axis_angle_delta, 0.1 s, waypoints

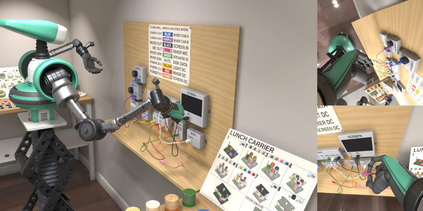R 423 -536 290, 17 67 -72, 97 -24 1, 0, tips 16 35 107, 25 55 108, 7 45 62, -10 43 56, -22 42 51. L 406 253 408, 35 -91 -21, -10 -25 96, 20, tips 15 -29 124, 21 -64 125, 4 -65 125, -12 -65 122, -28 -67 109. Base. Camera -336 -1672 737, 50 82 -28, 85 -52 1

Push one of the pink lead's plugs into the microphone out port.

right position: -0.1 -0.3 5.6; rotation: 0.67 -0.43 -0.61 0.7; gripper: 0.0; thumb: 0.3 1.1 -0.7; index: -0.4 -1.0 -0.6; middle: 0.0 0.0 0.1; ring: 0.0 0.0 0.0; little: 0.1 0.0 0.0
left position: 0.0 0.0 0.0; rotation: 0.66 0.19 -0.73 0.5; gripper: 2.0; thumb: 0.0 0.0 0.0; index: 0.0 0.0 0.0; middle: 0.0 0.0 0.0; ring: 0.0 0.0 0.0; little: 0.0 0.0 0.0
base: 0.0 -0.1 0.0
